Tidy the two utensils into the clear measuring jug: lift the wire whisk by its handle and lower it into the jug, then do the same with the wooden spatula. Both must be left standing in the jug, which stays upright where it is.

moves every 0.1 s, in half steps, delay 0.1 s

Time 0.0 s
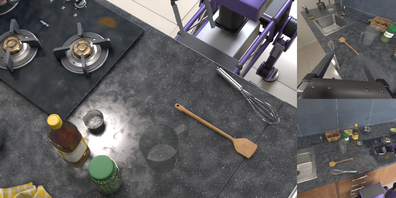C562 R513785455523555420403512480080e539713574

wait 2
R500504500500498500500
R502508499501496498500e492500494
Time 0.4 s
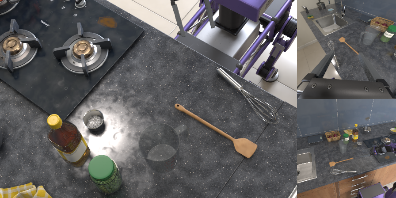C562 R513785455523555420403511480080e539713574

R504512499501494498500e485500490
R504516501501492496500e481498487
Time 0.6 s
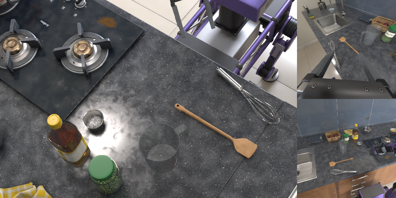C562 R513786455525555421403513478080e539713573

R504522501503490495500e480498481
R504526501503490495500e479498477
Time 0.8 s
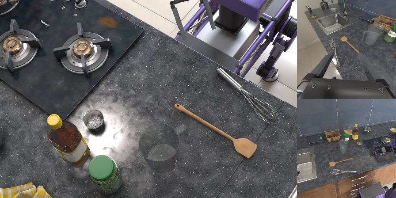C562 R513788455529555422404514475080e537712571

R506526500503488497500e479498473
R507526502503488497500e481498470
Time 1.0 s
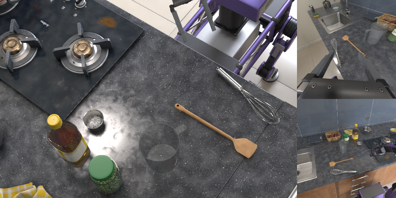C562 R514791455533555423406516471080e534712569

R507528502503488497500e485498469
R507526504501488498500e487498469
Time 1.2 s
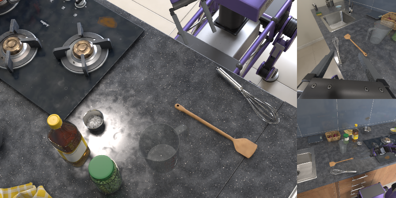C562 R515794455537556426407518467080e532712566

R507522504502488499500e491500469
R506520505502488499500e496500472
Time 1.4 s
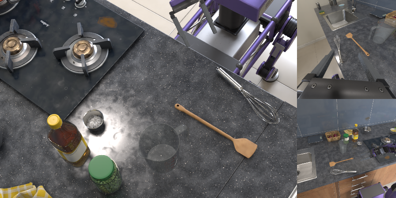C562 R516796456541556428409519463080e531712562

R505516503501490502500e498500473
R502512501501492502500
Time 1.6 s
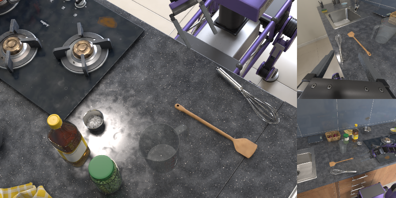C562 R516799456544556430411519459080e530712559

R501508504501494502500e501498483
R502506501e501500489
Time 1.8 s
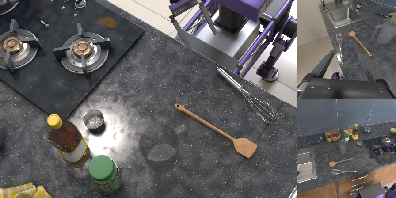C562 R516800456546557431412519457080e530712557

R501502502500498500500e502500493
Re501500496
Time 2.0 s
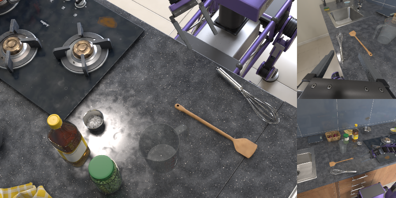C562 R517800457546557432412519456080e530711556

R500500500
hold
